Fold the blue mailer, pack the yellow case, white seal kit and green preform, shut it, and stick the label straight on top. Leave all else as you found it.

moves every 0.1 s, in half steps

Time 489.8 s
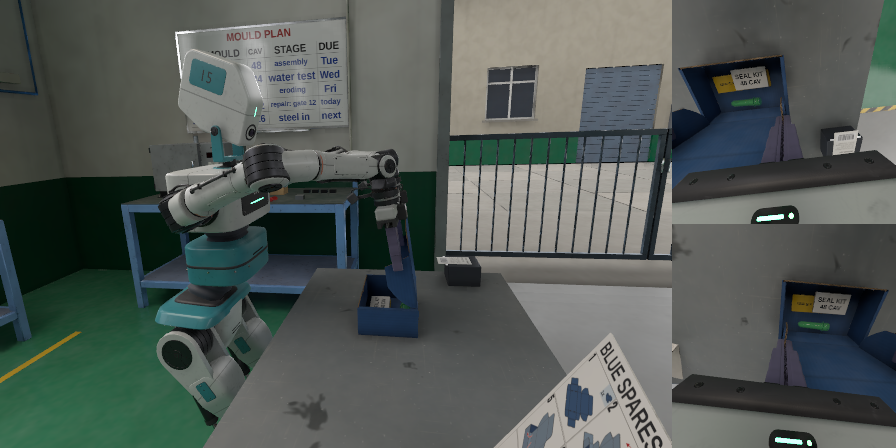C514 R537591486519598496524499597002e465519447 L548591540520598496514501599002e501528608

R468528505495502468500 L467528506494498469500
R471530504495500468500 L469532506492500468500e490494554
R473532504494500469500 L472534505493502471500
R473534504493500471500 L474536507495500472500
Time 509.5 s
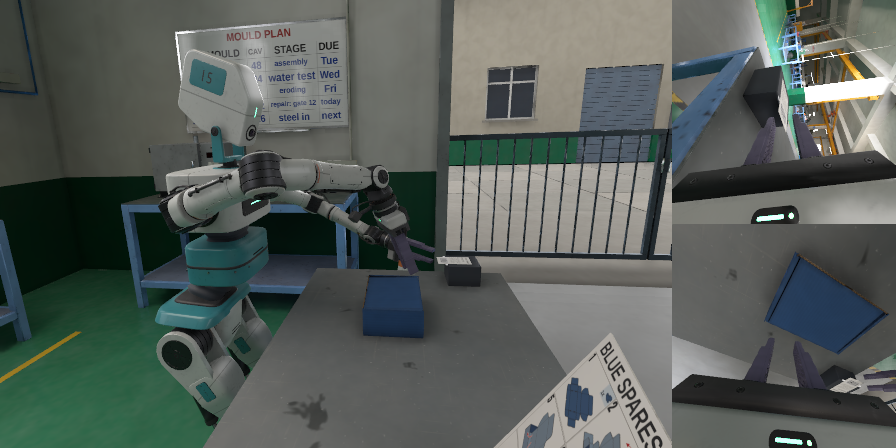C514 R548593493537593507481500598036e463522443 L587617587576515437512401490033e473575659

L525508481
L525506481
L522504481
L512502489
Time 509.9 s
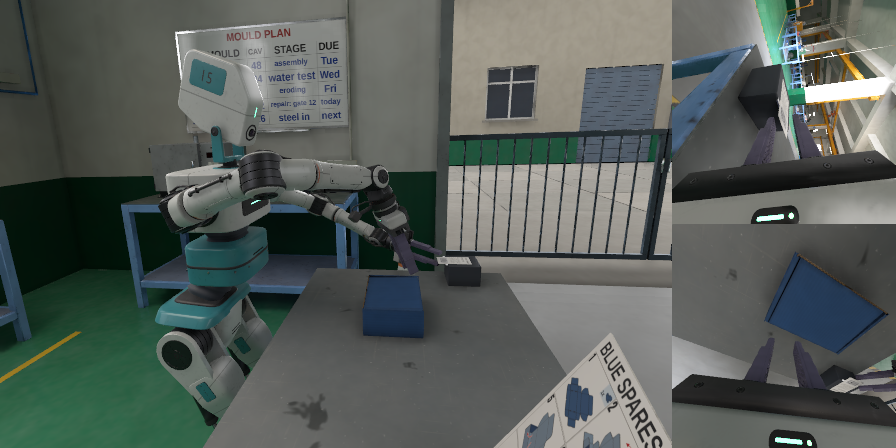C514 R548593493537593507481500598036e463522443 L592618583576515437512401490033e477577653

L504502498
hold
L500500500500500500468
hold
hold
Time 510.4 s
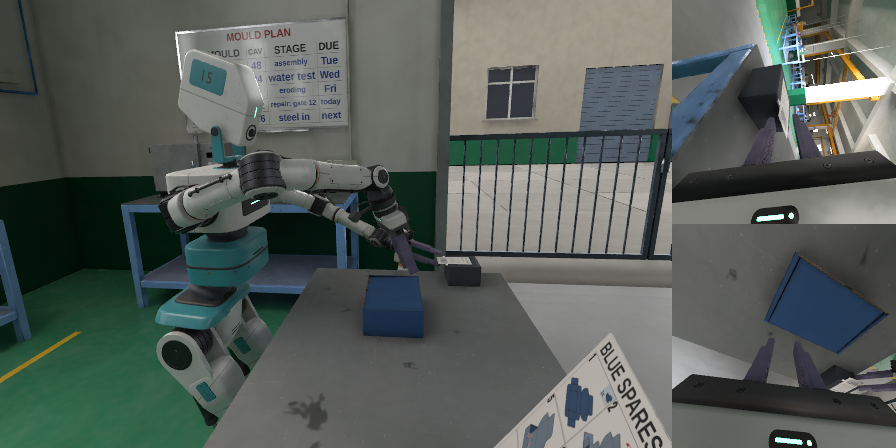C514 R548593493537593507481500598036e463522443 L592618583576515437512401490027e478577653

hold
hold
hold
L500502500
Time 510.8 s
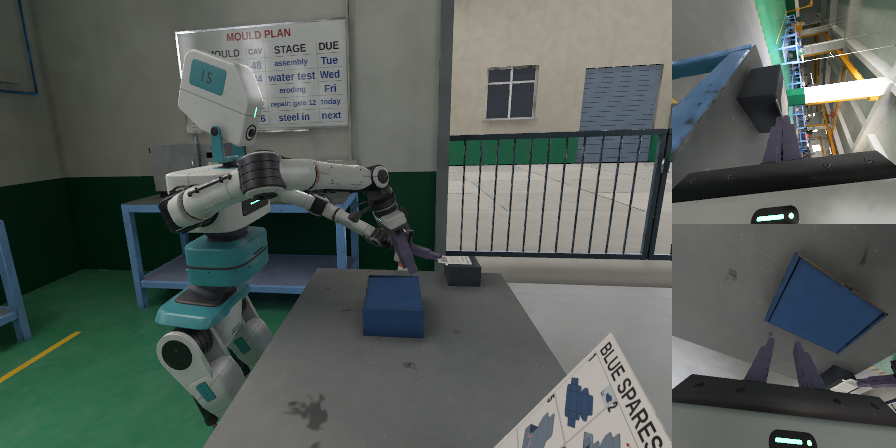C514 R547593493537593507481500598036e463522443 L592617583577515437511401491000e478577653

L500486500
L500466500
L500452500
L499458502
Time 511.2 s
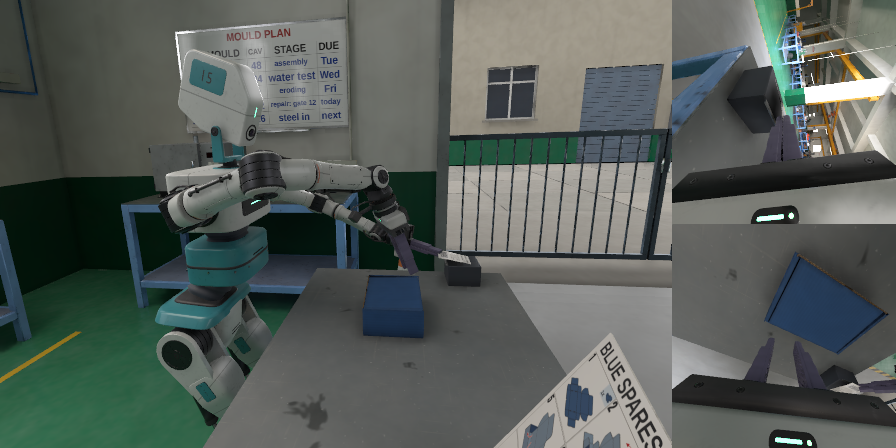C514 R548593493537593507481500598036e463522443 L592611583577515438512401490000e477573655

L500474500
hold
L498498499500502500500
hold
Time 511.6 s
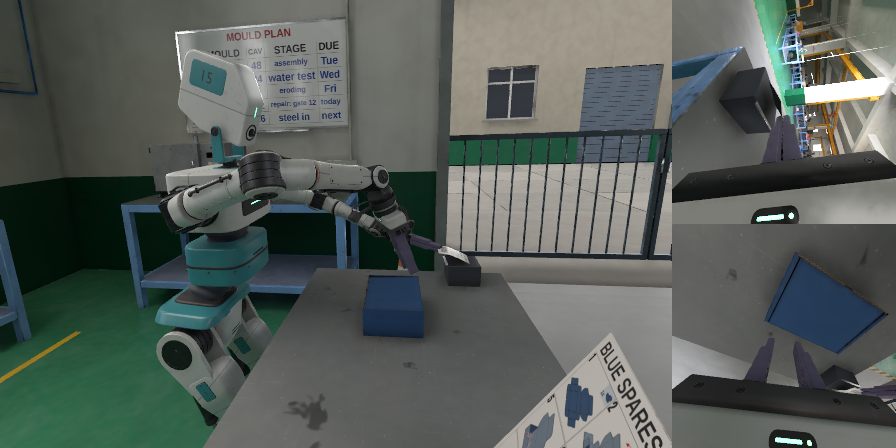C514 R548593493537593507481500598036e463522443 L592608583576516437512401490000e477571656

L500500500
hold
Le506490499
Le510480499
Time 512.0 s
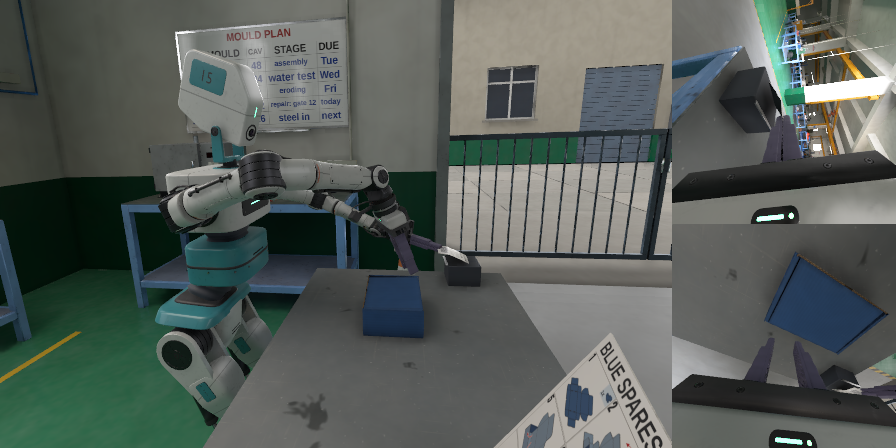C514 R548593493537593507481500598036e463522443 L592608583576515437512401490000e478570656

Le510478499
Le511478498
Le512478496
Le512474496
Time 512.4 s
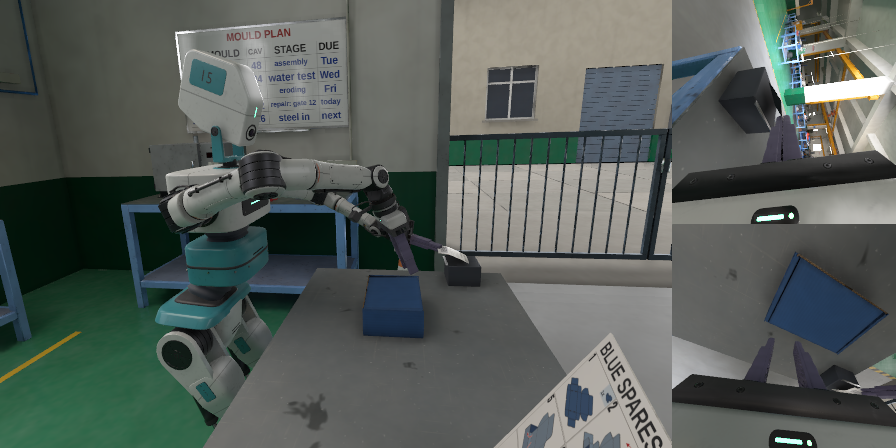C514 R548593493537593507481500598036e463522443 L592608583576515437512401490000e480565656

Le513474495
Le514470493
Le512472493
Le513474492
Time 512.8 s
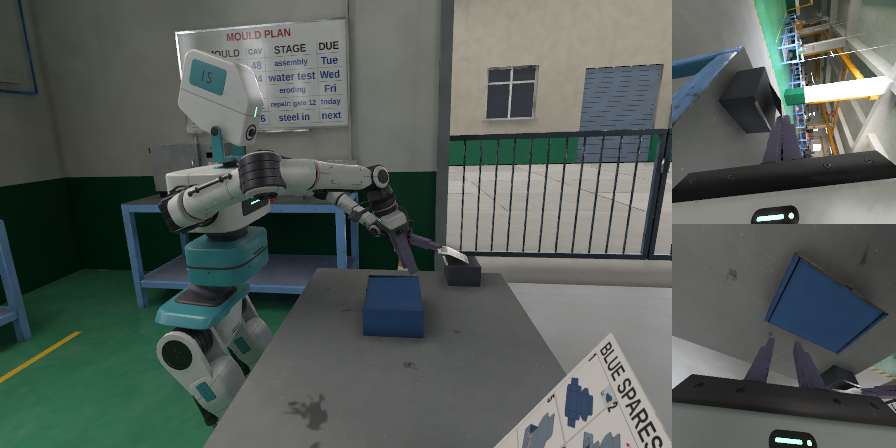C514 R548593493537593507481500598036e463522443 L592608583576515437512401490000e483559655

Le515468488
L496498495e515472488
L472488469e493494510
L449478444498498499500e480508523
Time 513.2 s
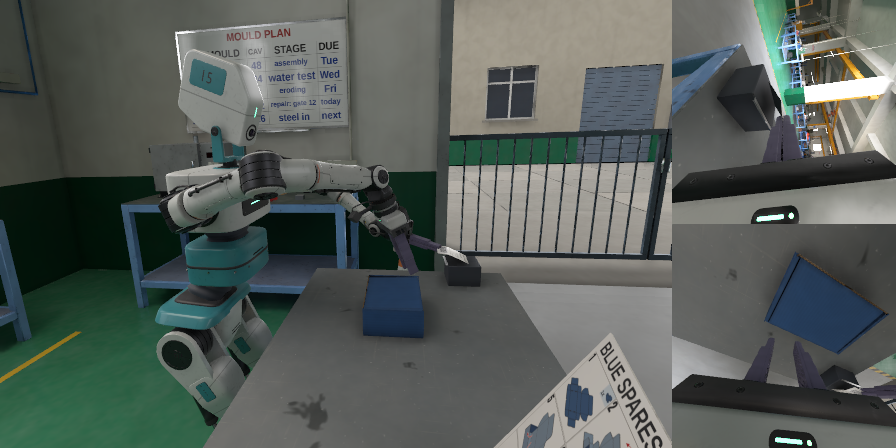C514 R548593493537593507481500598036e463522443 L590607580576515437512401490000e484555654

L438472431498498496500
L435472428496500495500
L435472428496502495500
L434472429498500496500
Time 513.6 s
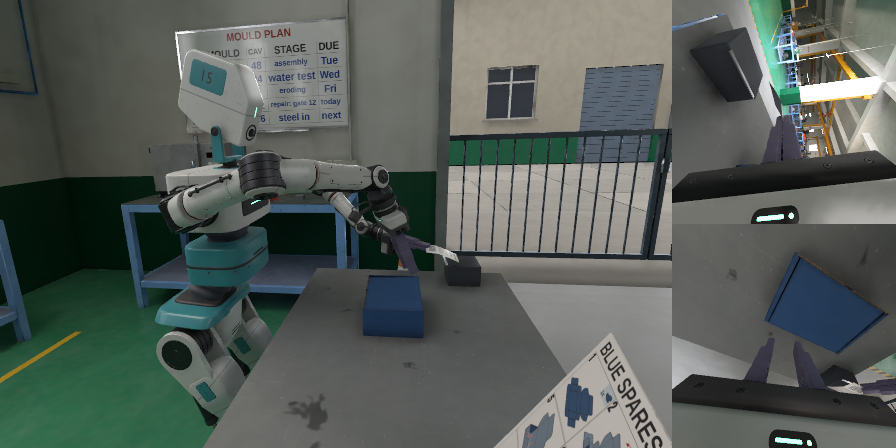C514 R548593493537593507481500598036e463522443 L576601565577512437509401493000e482556657

L434470429498500496500e514486486
L435474428498500496500e519490479
L435484428496500495500e525500471
L435494428496500495500
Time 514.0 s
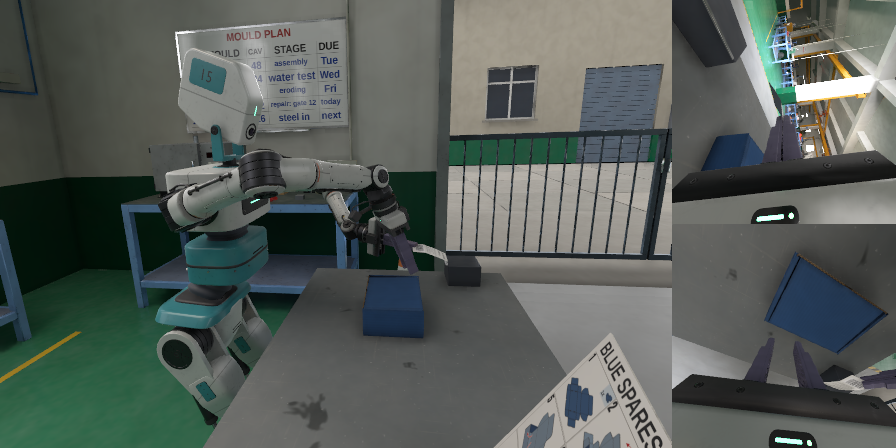C514 R548593493537593507481500598036e463521443 L561596549578508437506400495000e486554653

L434504426498502496500
L434510426497502498500e533520447
L434514426495500497500e536524435
L434514426496500495500e533532430
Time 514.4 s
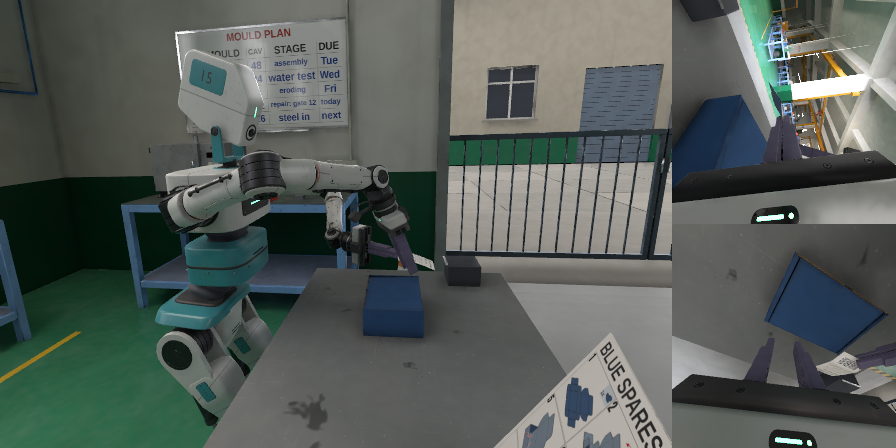C514 R548593493537593507481500598036e463522443 L547597533577504437504400498000e493558641

L434514426498500496500
L436514430498500496500
L445522441498500496500
R501502506 L458530455497500498500
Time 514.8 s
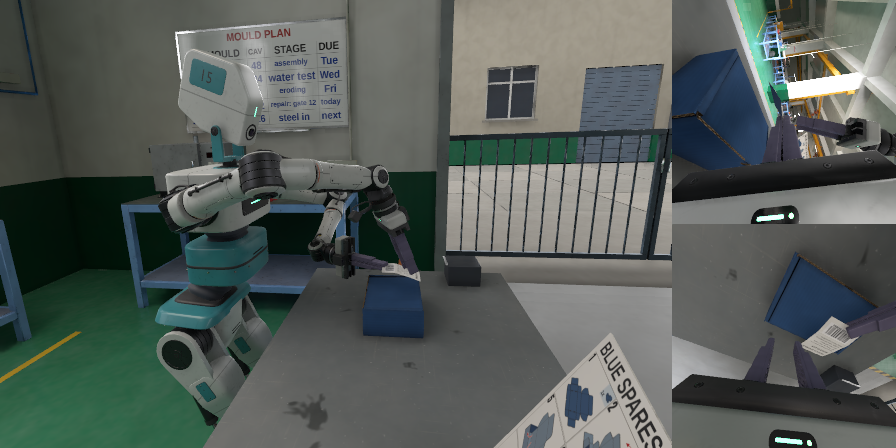C514 R548593493537593507481500598036e463522443 L533601518578501437501400499000e497568626

R504510537501500503500 L476532474
R507522568499500504500 L491534489
R510536579 L498534499
R509546569499500502500 L500530500
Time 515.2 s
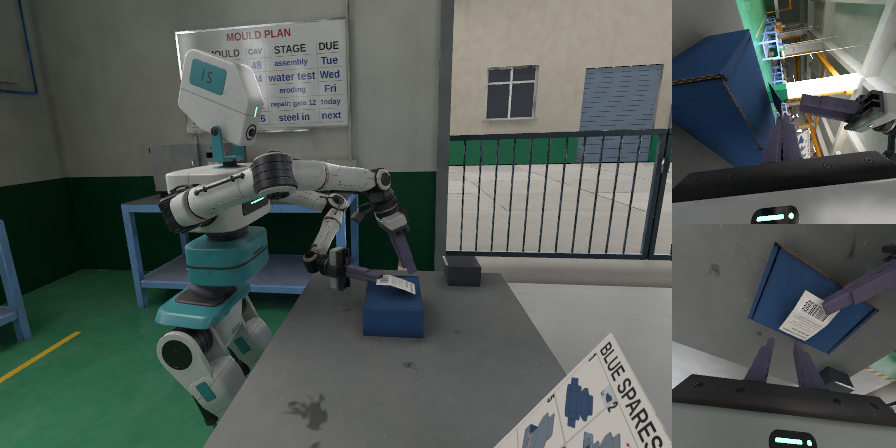C514 R549598504535594506481500598036e469523452 L530608515578500437500400500000e496574621

R504556541501500503500 L500518500
R503556517 L500508500
R502548504e507516507
R500536500
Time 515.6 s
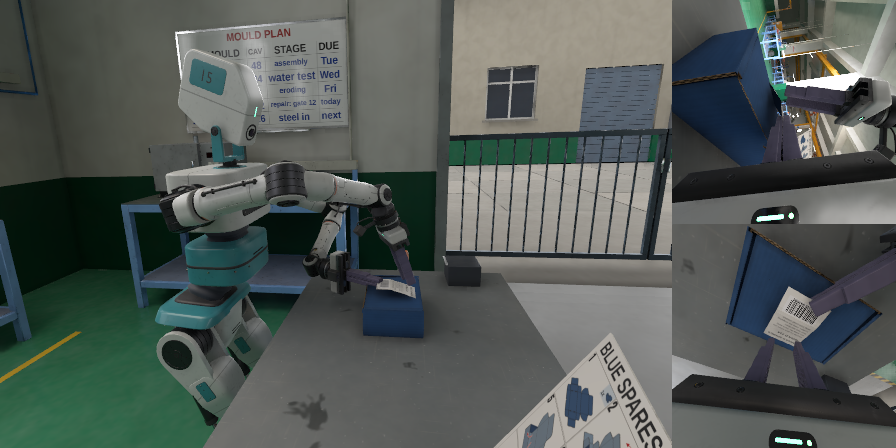C514 R550610510533594506482500598036e473528457 L530611515578500437500400500000e496575621

R500530500
R500530500
R500524500
R500518500
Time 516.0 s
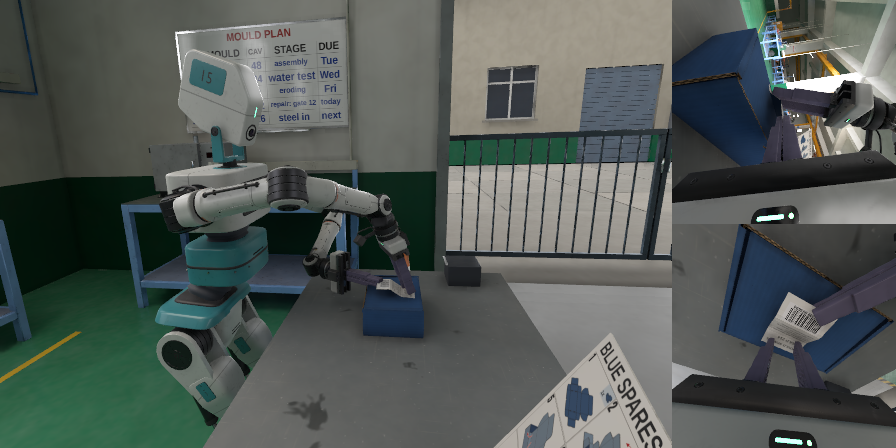C514 R550616510534594507481500598036e474531457 L530611515578500437500400500000e496575621

R500514500
R500514500
R500514500
hold
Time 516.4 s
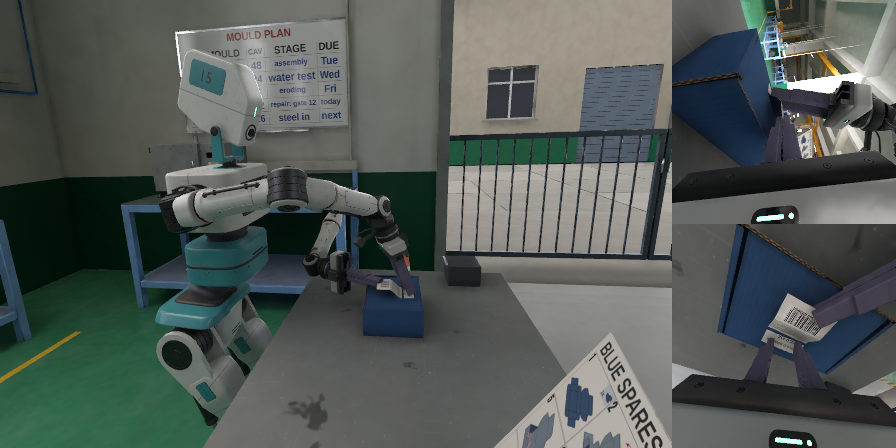C514 R550616510534594506482500598036e474531457 L530611515578501437501400500000e496575621

hold
L498498499498500499510
hold
hold
hold
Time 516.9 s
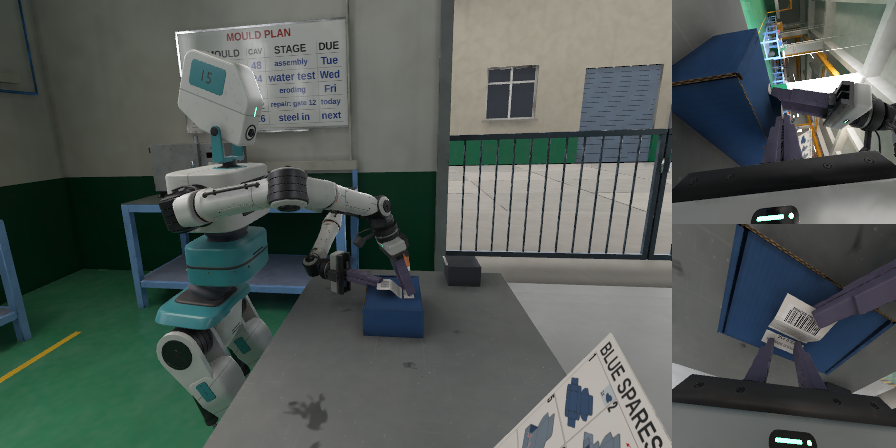C514 R550616510534594506482500598036e474531457 L530611515578500437500400500010e496575621

hold
hold
L493502503
L477502509e499500502
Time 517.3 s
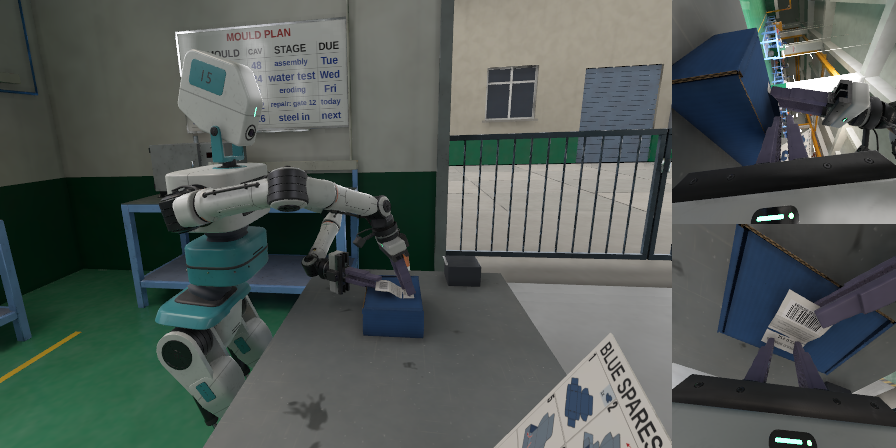C514 R550616510534594506482500598036e474531457 L528611515578500437500400500010e496576621

L465500513
L462500513
L461502515
L463500516
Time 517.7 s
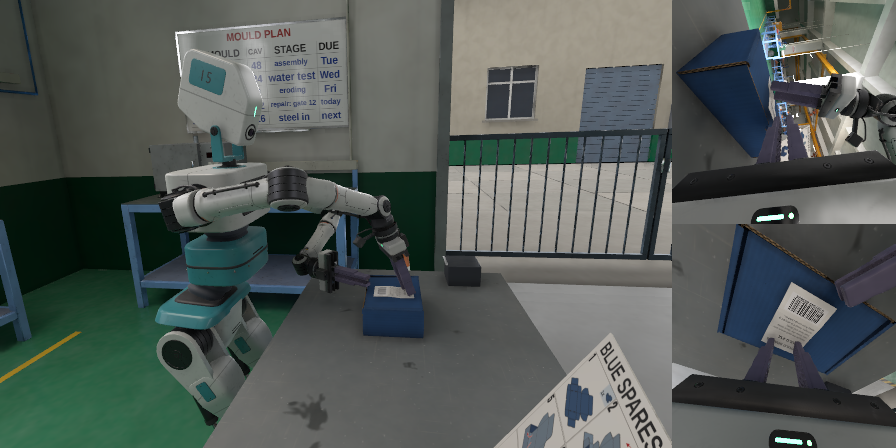C514 R550616510534594506482500598036e474531457 L520611518578500437500400500010e495577622

R500506500 L473494523500500500540
R500492500 L489480538500500500540
R490478501 L499470552500500500540
R473464504 L501468556500500500540
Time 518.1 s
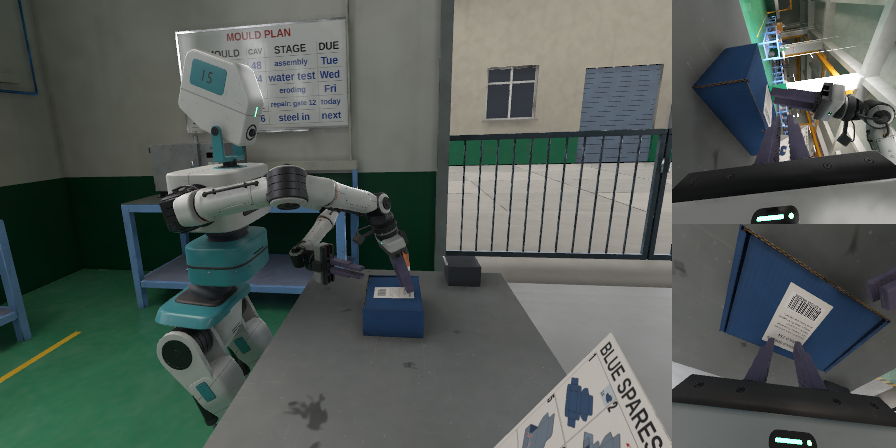C514 R548613510534594506481500598036e473530457 L517606528578501437501400500025e493575630

R462476506 L500468553500500500540
R459502506 L500468553500500500540e485462558
R468522505 L502468554499500497530e483460554
R484528502 L502468554
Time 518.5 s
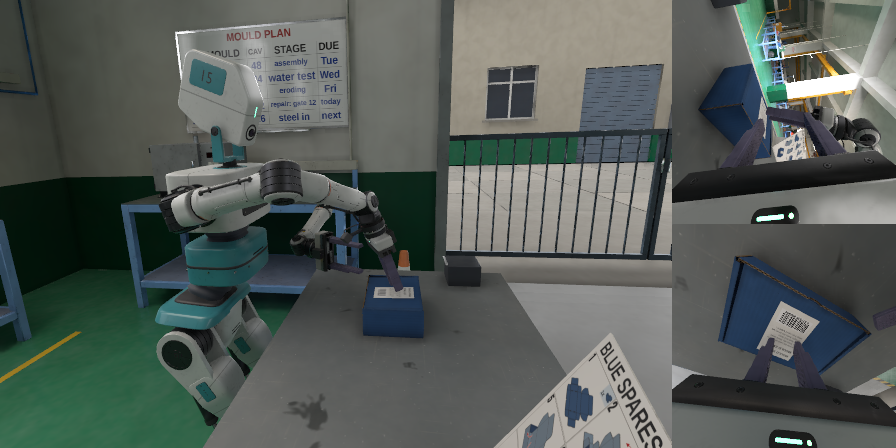C514 R541614511534594507481500598036e471527453 L517599539578500437500400500081e490566643

R497526501 L502468554
R500522500 L502470554
R500514500 L503476543e458478556
L501488520
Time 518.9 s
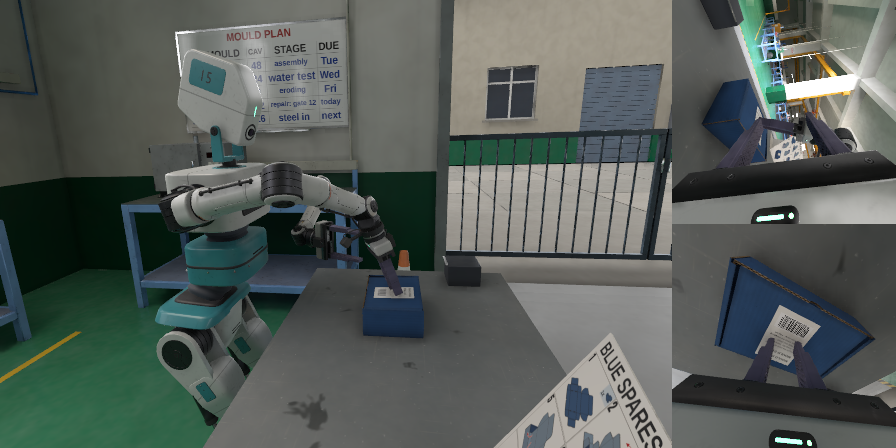C514 R541616512534594506481500598036e471528454 L517593550578500437500400500080e481559656

R500506500
R500492500
R490478501
R476464503
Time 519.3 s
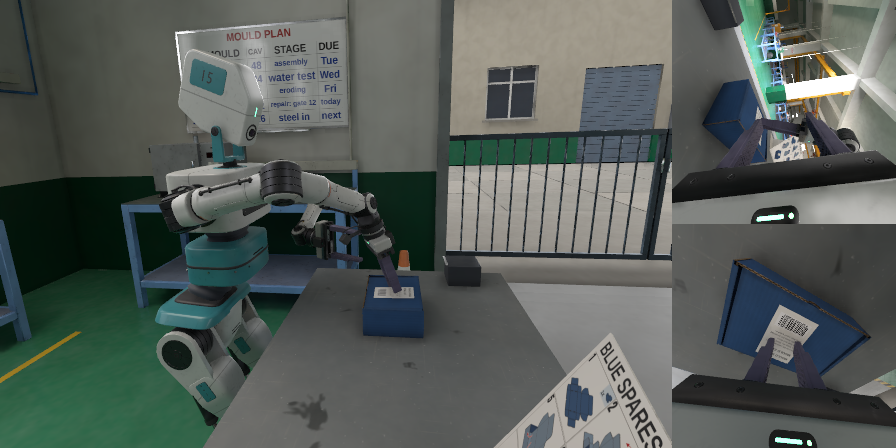C514 R539613512534594506481500598036e471527453 L517593550578500437500400500080e481559657

R462476506
R459502506
R468522505
R486528503
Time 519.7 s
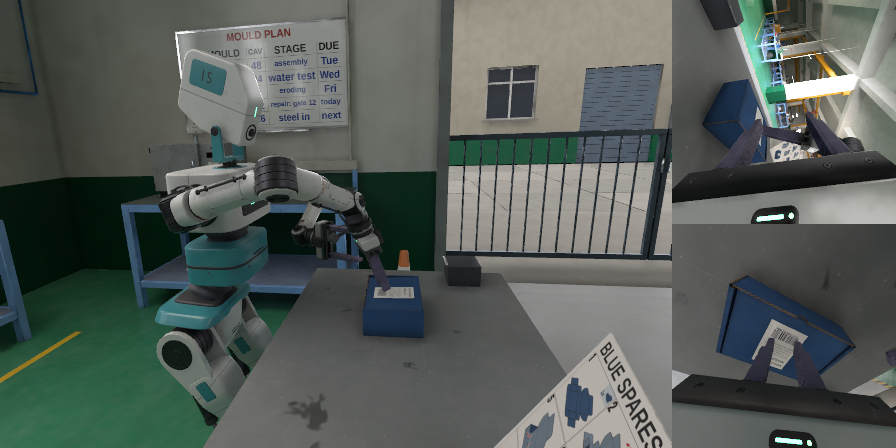C514 R532614513534594507481500598036e469525450 L517593550578500437499400500080e481559657

R497526501e504504505
R500522500
R500512500
R500512500
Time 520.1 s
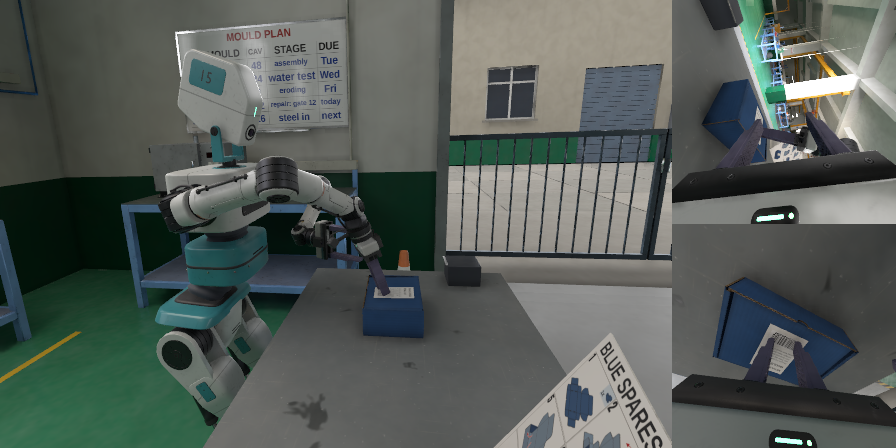C514 R532617513534594506482500598036e469525451 L517593550578499437499400500080e481559657

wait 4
L503500499
hold
hold
hold
R498466499
R497422493502500501540
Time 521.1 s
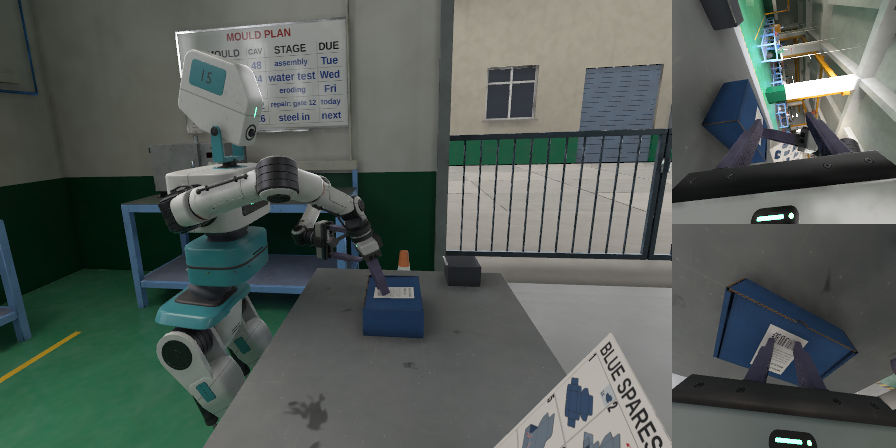C514 R532615513534594506481500598036e469524451 L518593549578500437500400500080e481559657

R492402473501500498540 L500500500
R479416449500500500540
R473436429499500502540
R469452417499500502540
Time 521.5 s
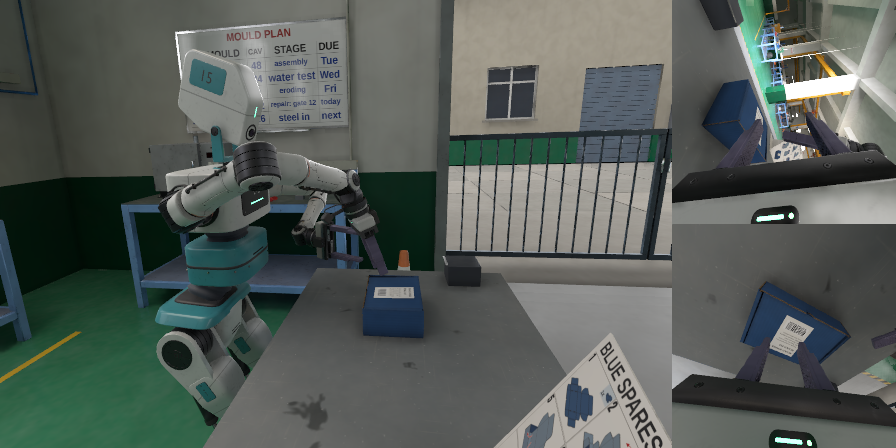C514 R528596503534594506482500598061e459517441 L518593549578500437499400500080e481559657

R467458413500500500519e434492434
R468458411e430494439
R468458411e432500444
R470462419e436504452
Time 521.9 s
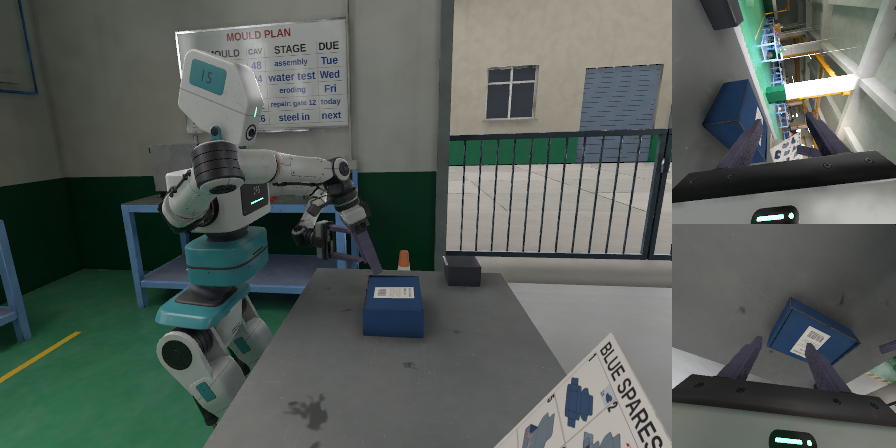C514 R521587483535594507482500598080e444516427 L518593549578500437499400500080e481559657

R480476451
hold
R501500498499500502500
hold
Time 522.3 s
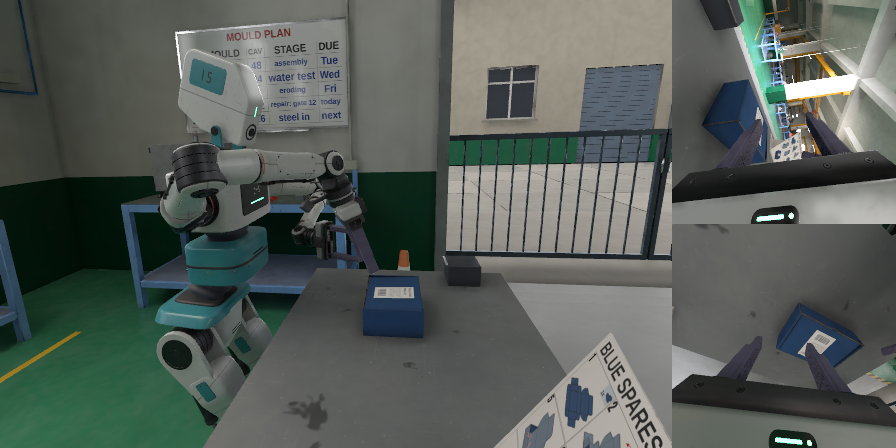C514 R518584477534594506481500598080e439516423 L518593550578500437500400500080e481559657

hold
hold
hold
hold
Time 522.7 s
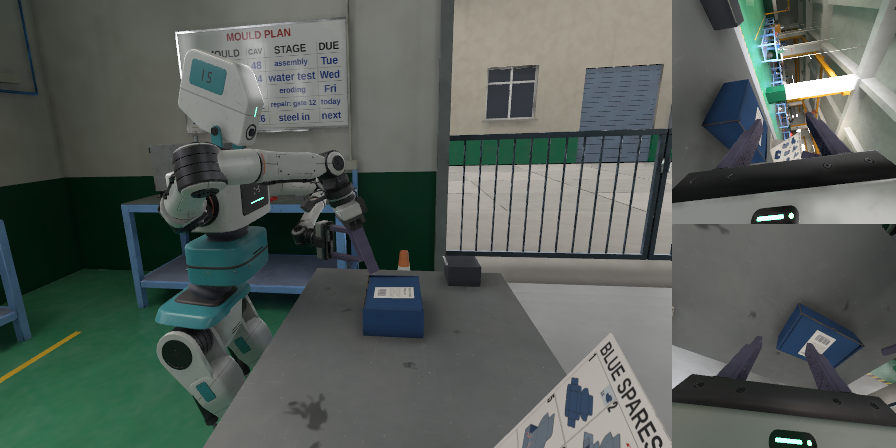C514 R518584477534594506481500598080e439516423 L518593549578500437500400500080e481559657

hold
hold
hold
hold
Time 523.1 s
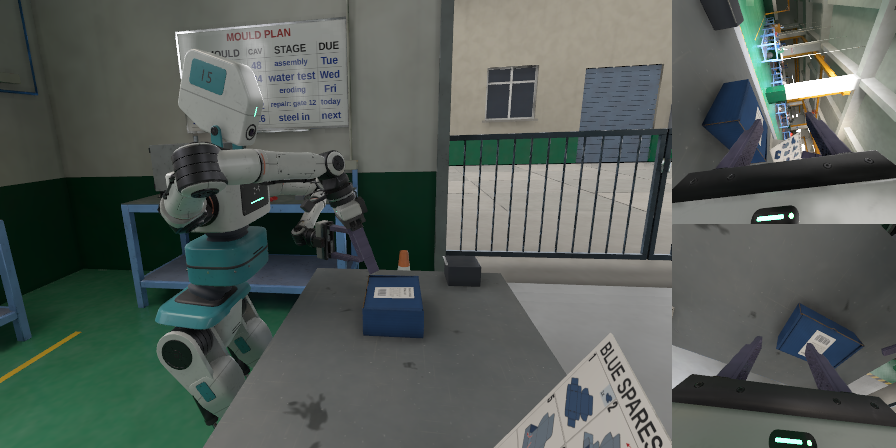C514 R518584477534594506481500598080e439516423 L518593549578500437500400500080e481559657

done
